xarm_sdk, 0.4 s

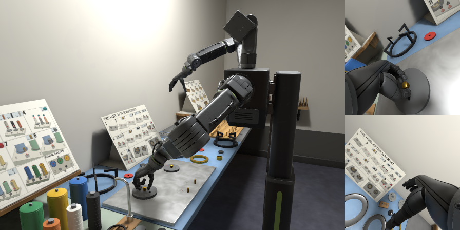R 480 -305 368, 0 0 -100, 100 0 0, 81, tips 13 -10 103, 18 89 104, 3 89 105, -11 90 102, -24 88 86. L 410 288 38, 0 -1 -100, -97 -26 0, 21, tips 13 -22 104, 20 -56 105, 5 -56 105, -8 -33 55, -18 -33 50. Base. Camera -52 1158 555, 35 -91 -21, -93 -36 0
right.set_servo_cartesian([479.7, -305.2, 367.7, -179.9, 0.0, 90.0])
right.set_gripper_position(850)
right.move_thumb(12.5, -10.3, 103.3)
right.move_index(17.7, 89.0, 104.3)
right.move_middle(3.3, 89.5, 105.3)
right.move_ring(-10.6, 89.9, 102.2)
right.move_little(-23.7, 87.8, 85.8)
left.set_servo_cartesian([409.9, 287.9, 37.7, -180.0, -0.3, -74.8])
left.set_gripper_position(225)
left.move_thumb(12.6, -22.2, 104.0)
left.move_index(20.0, -56.2, 105.5)
left.move_middle(5.1, -56.1, 104.7)
left.move_ring(-8.3, -33.4, 55.5)
left.move_little(-17.6, -33.3, 49.9)
base.move(0.0, 0.0, 0.0)

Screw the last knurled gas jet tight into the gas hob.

right.set_servo_cartesian([479.5, -305.1, 367.8, -179.9, 0.0, 90.0])
left.set_servo_cartesian([409.0, 287.8, 37.3, -179.9, 0.0, -70.1])
left.set_gripper_position(159)
left.move_thumb(12.6, -25.7, 105.0)
left.move_index(20.0, -51.2, 105.5)
left.move_middle(5.1, -52.6, 105.7)
left.move_little(-17.3, -33.3, 50.1)
